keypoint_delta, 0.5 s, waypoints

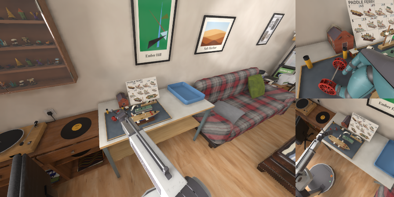R -300 714 702, -60 77 21, 33 0 95, 11, tips 15 27 122, 15 69 123, 6 36 87, -9 31 79, -18 32 71. Base. Camera 812, 0 58 81, 100 0 0

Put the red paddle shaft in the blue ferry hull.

R454538512498499492500499500t500500500i500500500m500500499r500500499l501501501 B500500500
